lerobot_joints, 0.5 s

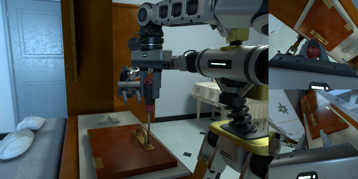R joints 80 77 -93 114 -31 45 -81, 395 -166 114, 12 90 -41, 99 -13 0, 45. L joints 113 28 -95 98 -69 94 -85, 419 85 195, 0 0 -100, 44 -90 0, 33. Torso joints 439. Base. Camera 619 563 298, -30 -94 -17, -95 30 0
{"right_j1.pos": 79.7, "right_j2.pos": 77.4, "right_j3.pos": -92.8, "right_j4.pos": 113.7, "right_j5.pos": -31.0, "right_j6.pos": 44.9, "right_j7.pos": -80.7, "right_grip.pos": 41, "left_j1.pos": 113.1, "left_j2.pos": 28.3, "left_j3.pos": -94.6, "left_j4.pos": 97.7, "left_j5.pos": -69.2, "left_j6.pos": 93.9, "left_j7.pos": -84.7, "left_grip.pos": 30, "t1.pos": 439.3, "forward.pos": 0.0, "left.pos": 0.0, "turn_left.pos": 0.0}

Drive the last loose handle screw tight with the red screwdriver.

{"right_j1.pos": 79.7, "right_j2.pos": 77.3, "right_j3.pos": -92.8, "right_j4.pos": 113.7, "right_j5.pos": -31.0, "right_j6.pos": 44.9, "right_j7.pos": -80.8, "right_grip.pos": 41, "left_j1.pos": 110.0, "left_j2.pos": 28.3, "left_j3.pos": -91.0, "left_j4.pos": 97.7, "left_j5.pos": -71.8, "left_j6.pos": 96.1, "left_j7.pos": -121.1, "left_grip.pos": 0, "t1.pos": 439.5, "forward.pos": -0.1, "left.pos": 0.0, "turn_left.pos": 0.0}
